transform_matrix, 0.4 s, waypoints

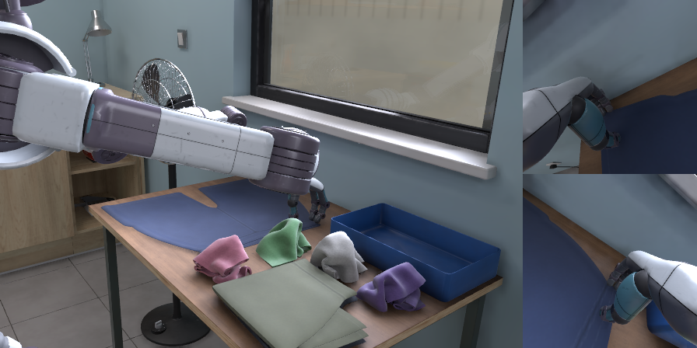R 876 -45 24, -1 0 -100, 100 -1 -1, 50, tips 21 23 153, 30 93 155, 6 93 154. L 997 362 29, 0 -1 -100, -99 -13 0, 50, tips 22 -23 153, 30 -93 155, 6 -94 154. Base. Camera -62 -1091 619, 56 77 -31, 81 -59 2
right matrix: 0.010 1.000 -0.009 0.876 1.000 -0.010 -0.003 -0.045 -0.004 -0.009 -1.000 0.024; gripper: 0.050; thumb: 0.021 0.023 0.153; index: 0.030 0.093 0.155; middle: 0.006 0.093 0.154
left matrix: 0.132 -0.991 0.002 0.997 -0.991 -0.132 -0.009 0.362 0.009 -0.001 -1.000 0.029; gripper: 0.050; thumb: 0.022 -0.023 0.153; index: 0.030 -0.093 0.155; middle: 0.006 -0.094 0.154
base: 0.000 0.000 0.000

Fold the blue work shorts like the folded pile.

right matrix: 0.001 1.000 -0.002 0.875 1.000 -0.001 0.001 -0.045 0.001 -0.002 -1.000 0.019; gripper: 0.049; thumb: 0.021 0.022 0.153; index: 0.030 0.094 0.155
left matrix: 0.133 -0.991 0.000 0.997 -0.991 -0.133 -0.001 0.362 0.001 0.000 -1.000 0.024; middle: 0.006 -0.093 0.155
